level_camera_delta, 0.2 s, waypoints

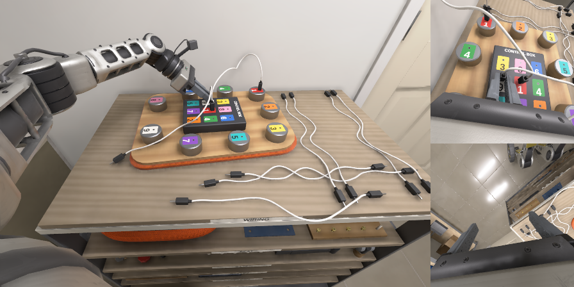R 475 131 22, 0 100 0, -90 0 44, 110. L -26 330 571, 71 70 3, 4 0 -100, 12. Base. Head 26 43. Camera 423, 0 69 73, 100 0 0

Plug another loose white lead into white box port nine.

R500500500 L499498500500500500488 B500500500
